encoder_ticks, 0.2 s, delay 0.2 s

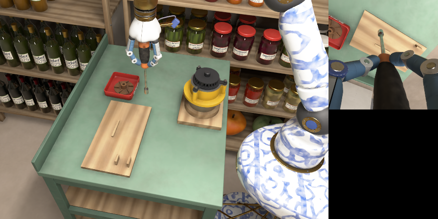R joints 31 29 28 75 -13 79 -93, 560 -113 312, 2 0 -100, 1 100 0, 18, tips 0 -14 145, 17 8 145, -16 9 146. Torso joints 586. Base. Camera 386 595 879, 10 -67 -73, -98 -18 3
2401,2375,2364,2899,1898,2941,986,18,0,-14,145,17,8,145,-16,9,146,586,0,0,2048

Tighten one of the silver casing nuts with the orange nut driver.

2521,2211,2367,3026,1978,2968,861,4,0,-3,139,-7,0,132,8,-1,132,586,0,0,2048
